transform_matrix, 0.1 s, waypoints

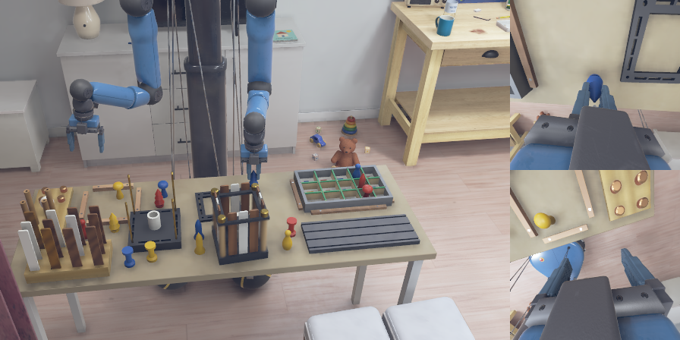R 312 -410 161, 8 -7 -99, 0 -100 7, 94. L 359 190 70, 0 0 -100, 0 -100 0, 22. Base. Camera 1901 137 1226, -81 3 -59, 3 100 1
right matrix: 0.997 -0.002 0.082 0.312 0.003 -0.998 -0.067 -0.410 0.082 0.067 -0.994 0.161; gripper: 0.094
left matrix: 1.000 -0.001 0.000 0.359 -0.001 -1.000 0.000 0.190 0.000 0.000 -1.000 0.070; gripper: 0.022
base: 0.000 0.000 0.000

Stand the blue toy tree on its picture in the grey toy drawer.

right matrix: 0.997 -0.002 0.082 0.312 0.003 -0.998 -0.067 -0.410 0.082 0.067 -0.994 0.162
left matrix: 1.000 0.004 0.001 0.360 0.004 -1.000 0.001 0.195 0.002 -0.001 -1.000 0.109; gripper: 0.000
